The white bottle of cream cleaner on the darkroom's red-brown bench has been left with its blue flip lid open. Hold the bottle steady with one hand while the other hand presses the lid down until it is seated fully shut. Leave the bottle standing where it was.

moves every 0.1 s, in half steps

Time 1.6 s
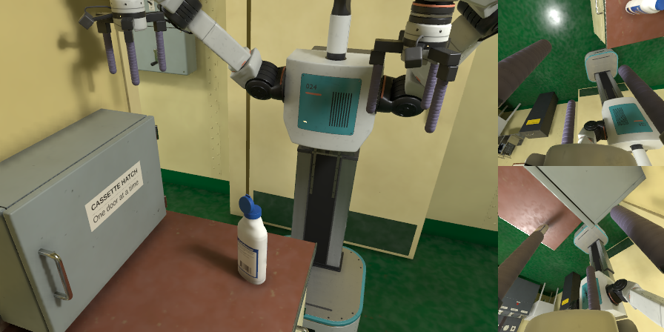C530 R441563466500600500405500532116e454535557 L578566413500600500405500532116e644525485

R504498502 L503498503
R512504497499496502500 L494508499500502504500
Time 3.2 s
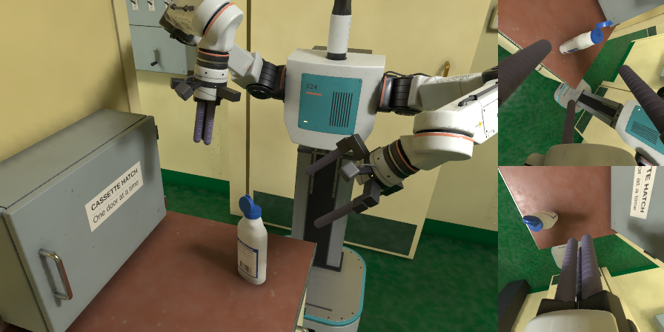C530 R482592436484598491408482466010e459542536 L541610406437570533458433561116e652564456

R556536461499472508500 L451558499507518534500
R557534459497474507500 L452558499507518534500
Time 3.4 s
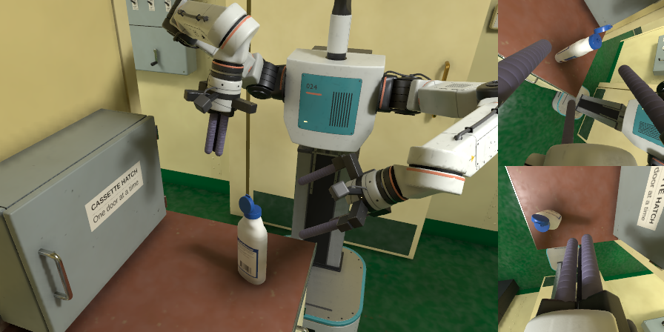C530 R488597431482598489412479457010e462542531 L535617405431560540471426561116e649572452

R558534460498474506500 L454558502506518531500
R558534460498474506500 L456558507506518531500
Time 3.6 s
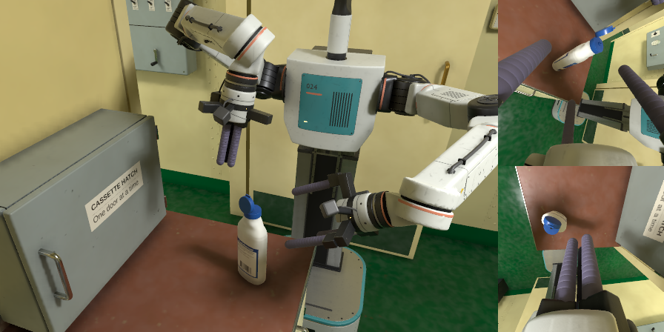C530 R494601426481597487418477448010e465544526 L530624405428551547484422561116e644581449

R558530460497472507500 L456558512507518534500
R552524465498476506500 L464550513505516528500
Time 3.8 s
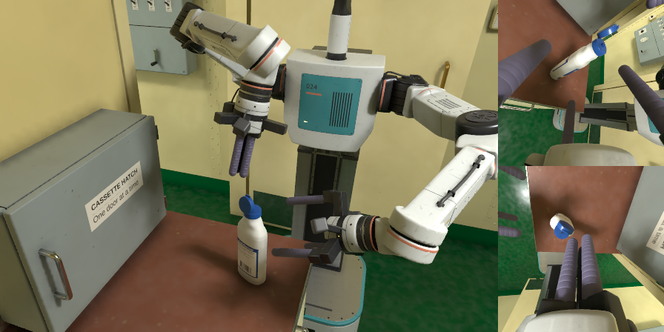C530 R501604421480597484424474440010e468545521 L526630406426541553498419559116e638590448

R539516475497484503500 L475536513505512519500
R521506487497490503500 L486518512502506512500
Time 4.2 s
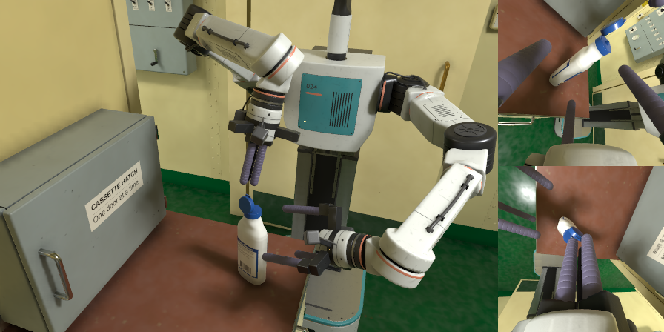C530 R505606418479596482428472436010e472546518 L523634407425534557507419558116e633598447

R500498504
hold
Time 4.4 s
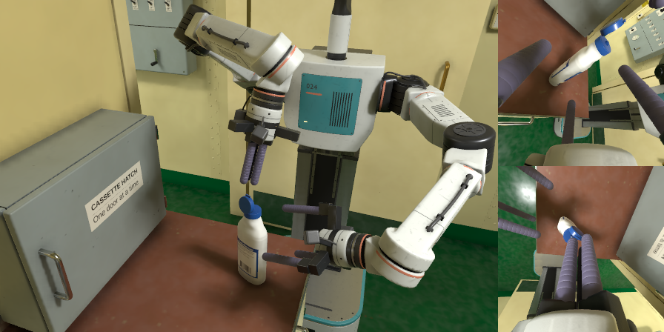C530 R505606419479596481428472436010e471546518 L523634407425534557507419558116e633598447

hold
hold
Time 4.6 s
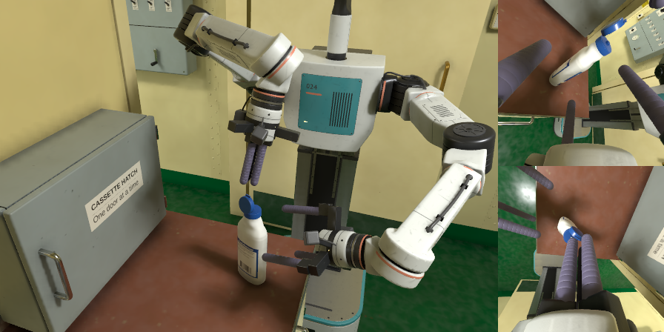C530 R505606418479596482428472436010e471546518 L523634407425534557507419558116e633598447

R500496504 L502496505
hold
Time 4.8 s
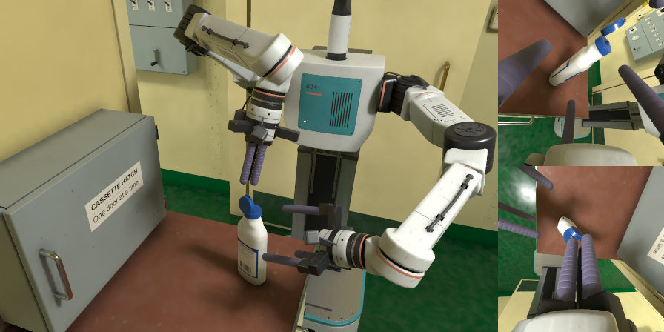C530 R505606419479596482428472436010e471546518 L523634407425534557507419558116e633598447

L500496504
hold
hold
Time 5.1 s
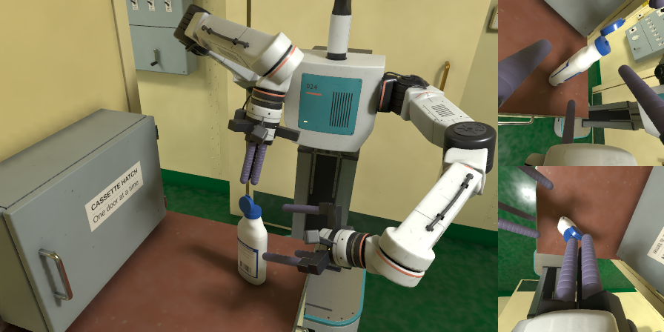C530 R505606419479596482428472436010e471546518 L523634408425534557507419558116e633598447

R488504493 L482518516
R477510484 L461540529500498500500
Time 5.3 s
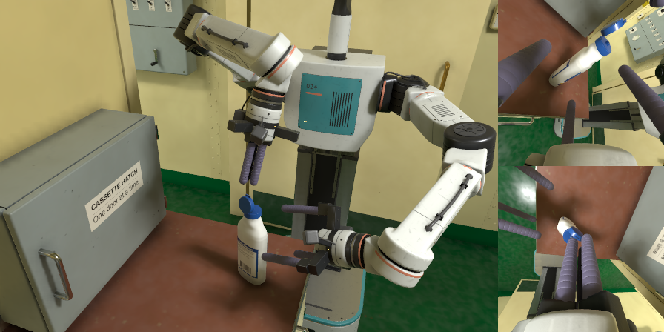C530 R504606418479596481428472436010e471546517 L522636408425534557507419558116e633598447

R470520479 L444554539e471536501
R471526477 L438556543500498500500
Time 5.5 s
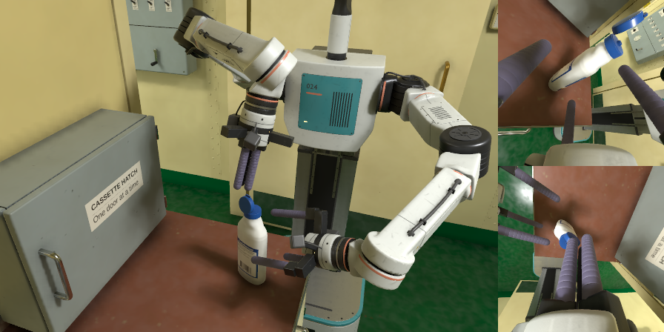C530 R501608415479596482428472436010e471548516 L516642412425534556506419558116e630602447

R477532482 L435554551
R485534489 L437546551500496500500
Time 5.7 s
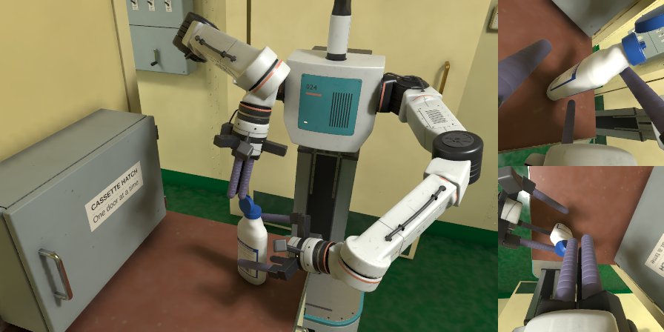C530 R498612413479596482428473436010e471551515 L508648418425534556506418558116e627605447

R493530497 L451534544
R499524502 L466520533
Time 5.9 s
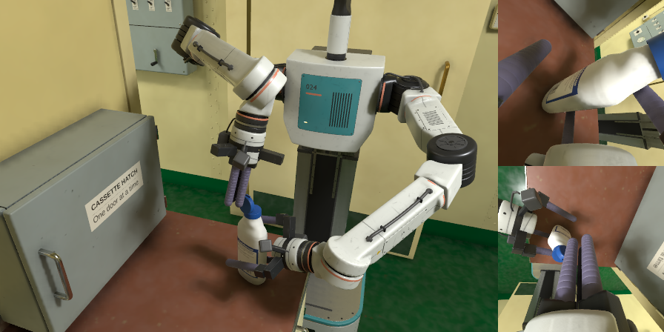C530 R497616412479596482428472436010e470552514 L502652422424534555505418557116e625606448

R503512503 L484508517
hold
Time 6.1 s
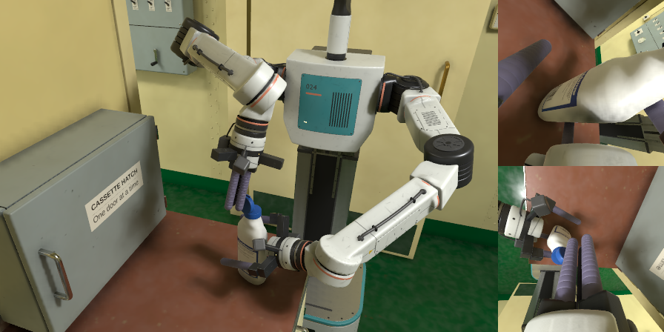C530 R497618412479596482428472436010e469553514 L500654424424534555505418558116e624607448

hold
L503498503499500502460
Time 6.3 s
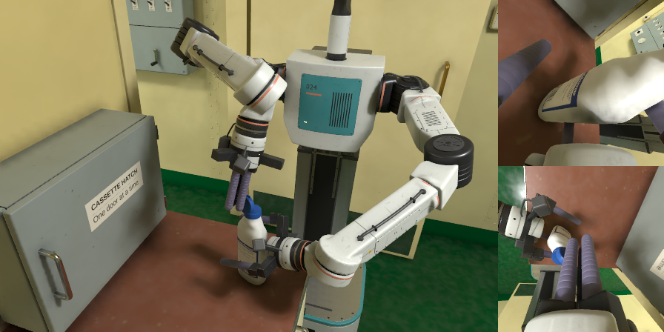C530 R497618412479596482428472436010e469553514 L500654424424534555505418558116e624607448

L501498503500500500460
L501498503500500500460
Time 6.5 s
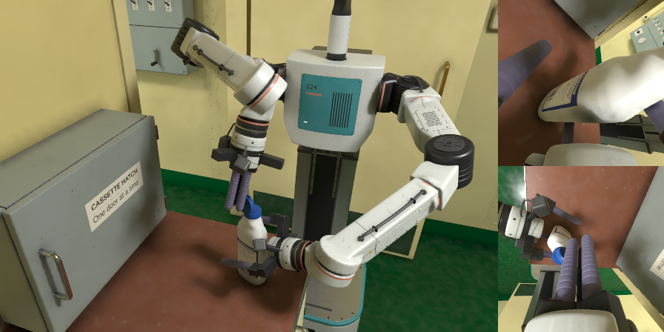C530 R497618412479596482428472436010e469553514 L500654424424534555505418558109e624607448

L501496503498500499460
L501498503500500500483
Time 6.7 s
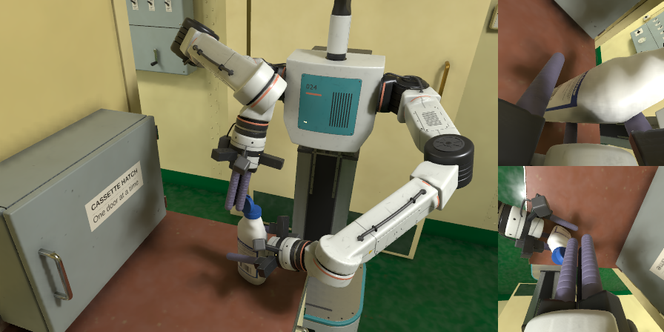C530 R497618412479596482428472436010e469553514 L500654424424534555505419558070e624606448

hold
hold
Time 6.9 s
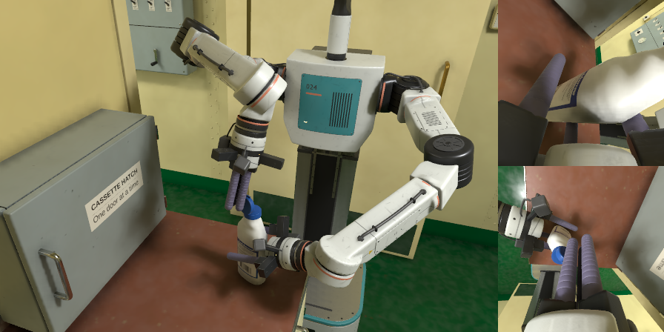C530 R497618412479596482428472436010e469553514 L500654424424534555505419558070e624607448

hold
R508496512
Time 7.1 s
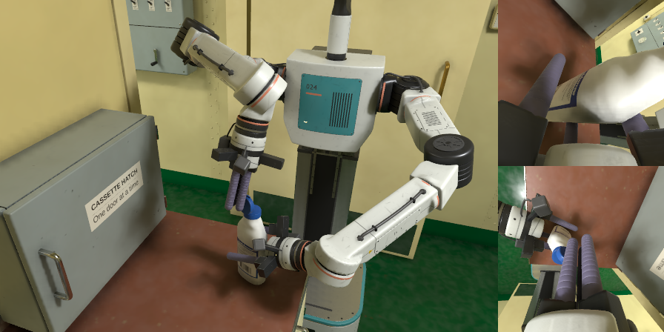C530 R497618412479596482428472436010e469553514 L500654424424534555505419558070e624607448

R519494521
R526494526
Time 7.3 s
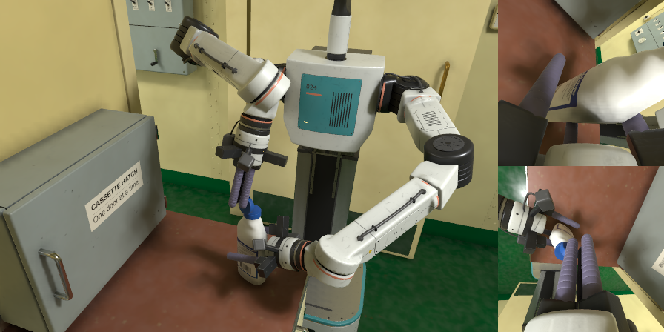C530 R500617415479596481428472436010e469552515 L500654424424534555505419558070e624606448

R528496527
R528504527
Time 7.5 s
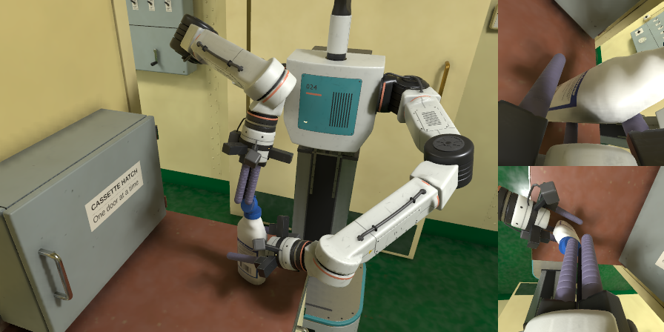C530 R503617417479596481428472436010e469551516 L500654424424534555505419558070e624607448

R526510526
R521512522
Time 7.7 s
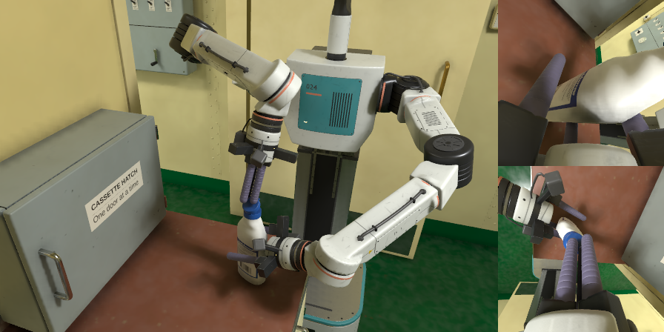C530 R505619420479596481428472436010e468551516 L500654424424534555505419558070e624607448

R516512518
R508516512
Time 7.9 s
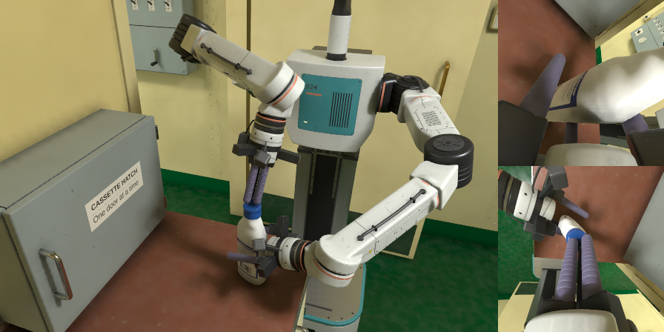C530 R507620421479596481428472436010e468551517 L500654424424534555505419558070e624607448

R504516506
R501516503
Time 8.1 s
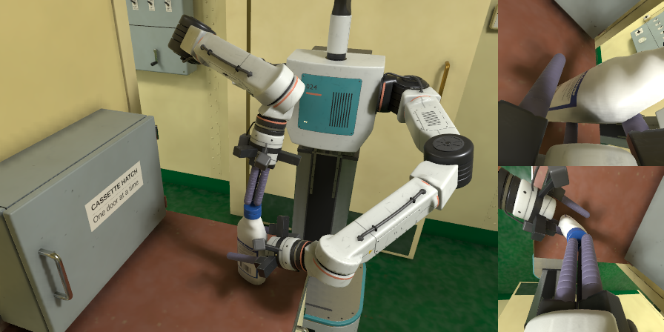C530 R507621422479596481428472436010e467552517 L500654424424534555505419558070e624607448

R499520502
R499526502
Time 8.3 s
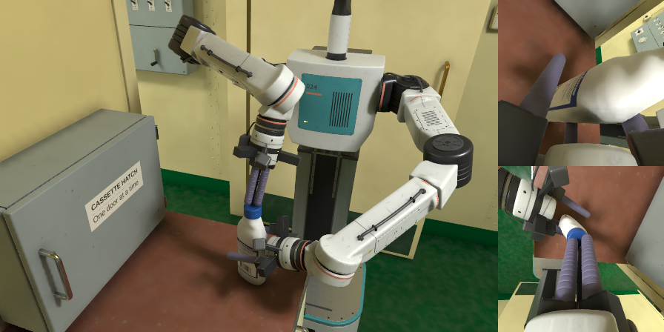C530 R507622422479596481428472436010e467552516 L500654424424534555505419558069e624607448

R498530499
hold
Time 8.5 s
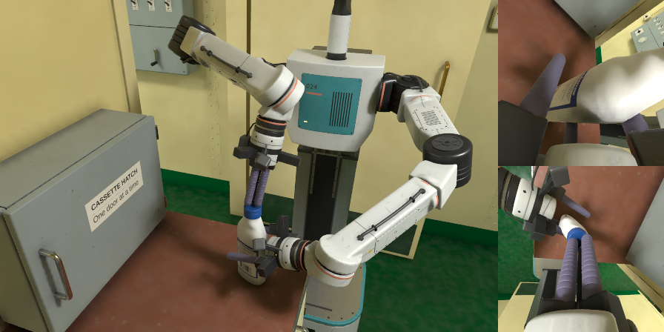C530 R507622422480596481428472436009e467553516 L500654424424534555505419558069e624607448

hold
R499500502
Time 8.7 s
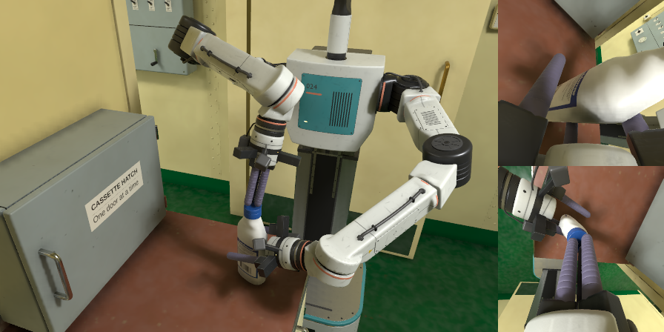C530 R507622422480596481428472436009e467553516 L500654424424534555505419558069e623607448

R503474503 L501498503500500500540
R506452507 L501498503500498500540
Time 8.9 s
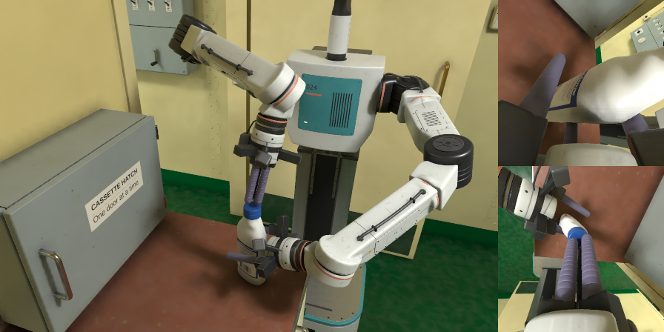C530 R507619422479596482428473436010e468552517 L500654424424534555505419558075e624607448

R507440509500500500514 L503498503500498500540
R507444509500500500500 L502496505500500500530
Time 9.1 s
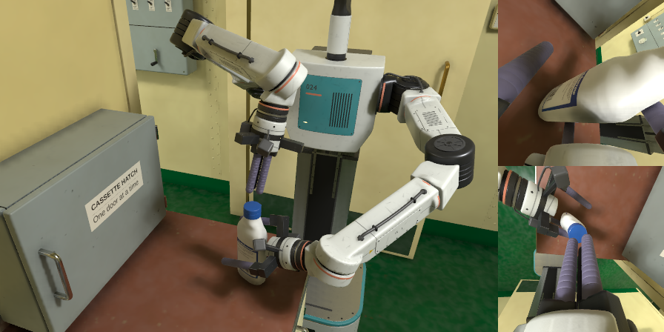C530 R508612423480596482428473436010e469549518 L500654424424534555505419558109e625606448

R507448509500500500540
R509450510500500500540
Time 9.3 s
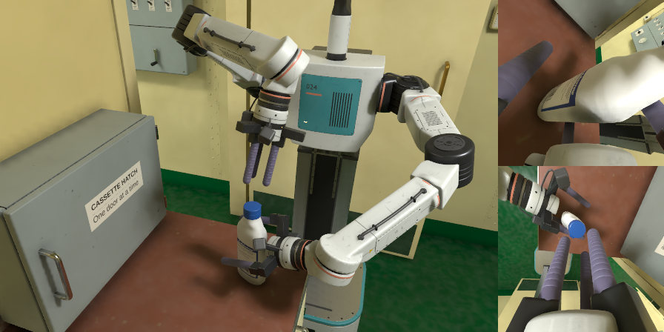C530 R509607423480596482428473436048e470546519 L500654424424534555505419558116e625606448

R511452511500500500540 L504498500
R511452511500500500534 L518492488
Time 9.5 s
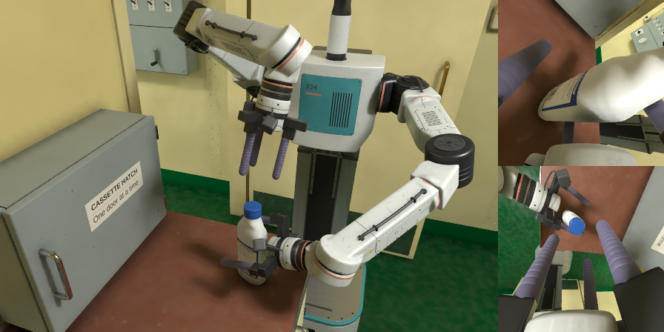C530 R510602424480596482428473436081e471544520 L500654424424534555505419558116e625606448

R512452512500500500540 L536486472
R511460509500500500530 L556476456
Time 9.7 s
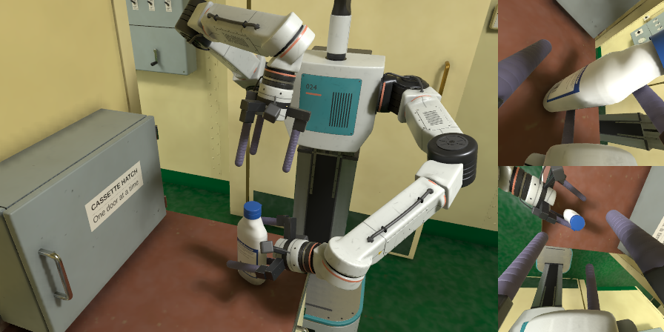C530 R511597425480596482428473436114e472542521 L505652420424535555505419558116e626606448

R509474508 L572466444
R504486506 L577456442
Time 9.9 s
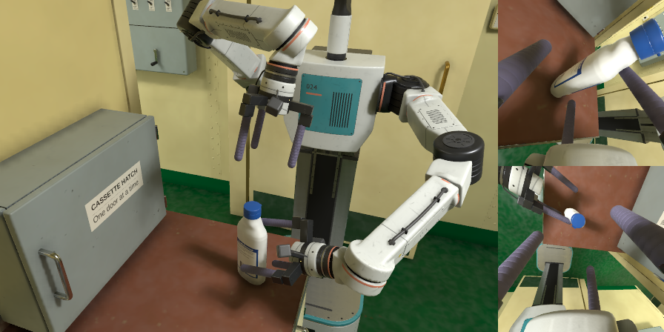C530 R512595426480596482428473436116e473540522 L513648413424534554505419558116e629604447

L575452447
L563456459
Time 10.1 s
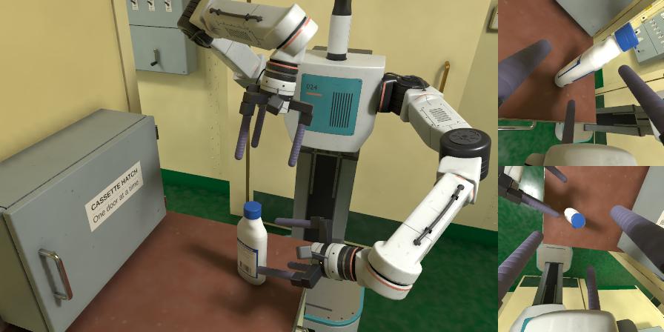C530 R512595426480596482428473436116e473540522 L521643407423534554505419558116e632602447

L547464472
L525478487
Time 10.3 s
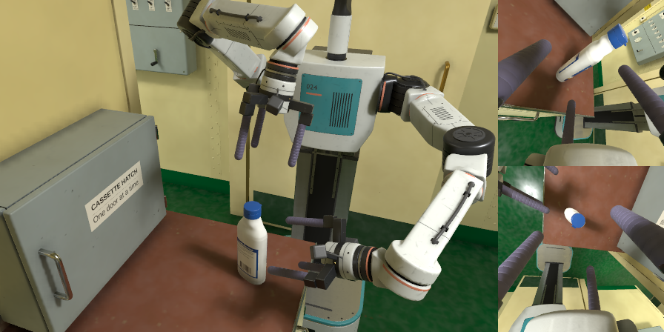C530 R512595426480596482428473436116e473540522 L526639404423534554505419558116e633601447

L507492499
hold
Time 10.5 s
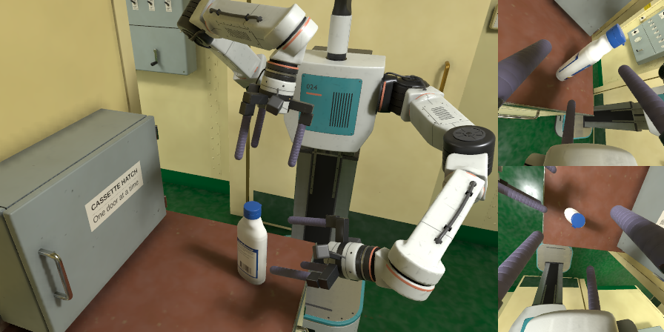C530 R512595426480596482428473436116e473540522 L526639404424534555505419558116e633600447

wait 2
R501498503
hold
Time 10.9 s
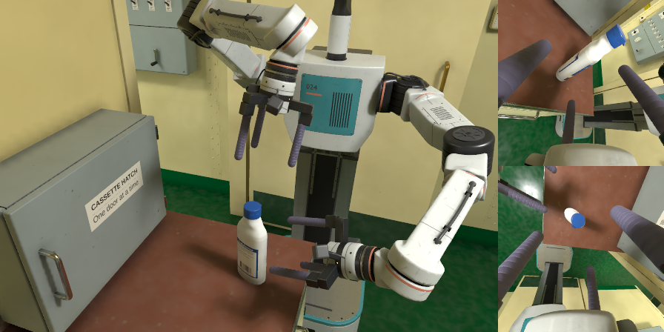C530 R512595426480596482428473436116e473540522 L526639404424534555505419558116e633600447

R503498503 L499498506
hold
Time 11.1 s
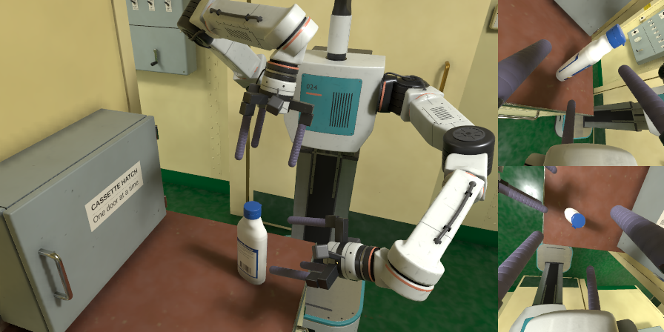C530 R512595426480596482428473436116e474540522 L526639404424534555505419558116e633600447

hold
hold
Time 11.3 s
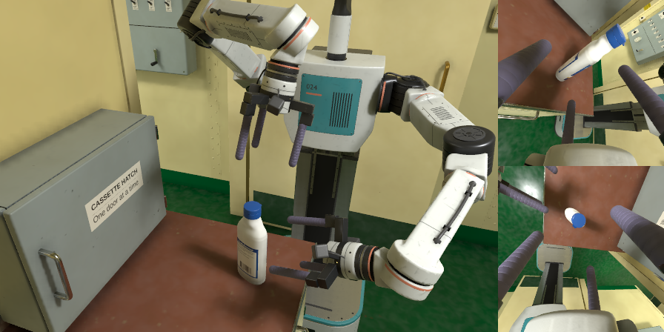C530 R512595426480596482428473436116e474540522 L526639404424534555505419558116e634600447

hold
R498498504
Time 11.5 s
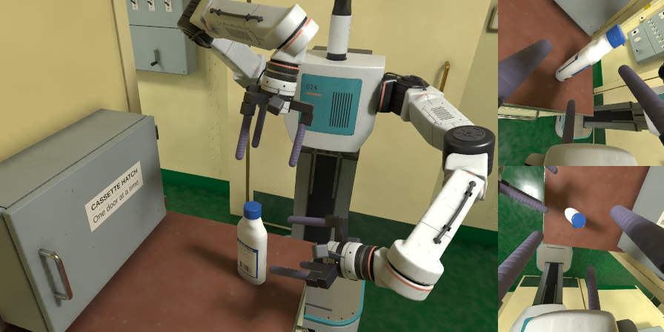C530 R512595426480596482428473436116e474540522 L526639404424534555505419558116e634600447

hold
hold
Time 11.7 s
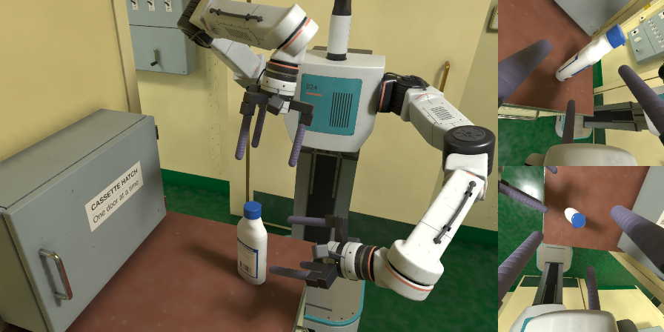C530 R512595426480596482428473436116e474540522 L526639404424534555505419558116e634600447

hold
hold
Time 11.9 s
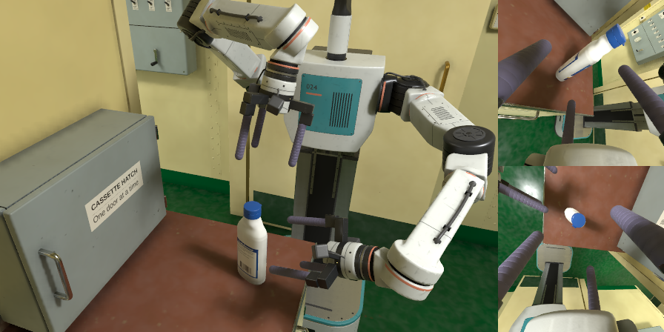C530 R512595426480596482428473436116e474540522 L526639404424534555505419558116e634600447

done
